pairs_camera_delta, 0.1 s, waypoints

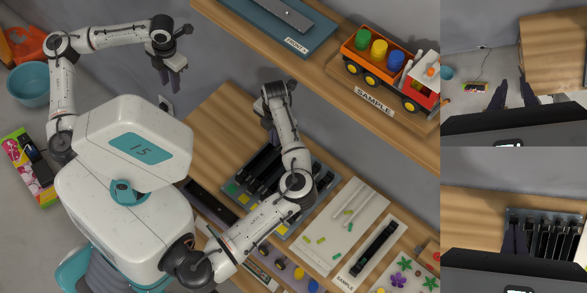R 166 -19 1954, 8 48 87, 70 60 -39, 4. L -150 -187 1966, 3 50 86, 74 57 -36, 35. Base. Camera 1734, -2 -50 -86

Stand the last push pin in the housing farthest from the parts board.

R: position x=-2 y=+0 z=+0 rotation rx=-0.1 ry=-2.0 rz=-3.5 grip=+2 | L: position x=+0 y=+0 z=+0 rotation rx=-0.2 ry=+0.0 rz=-0.1 | base forward=+0 left=+0 turn_left=+0.0
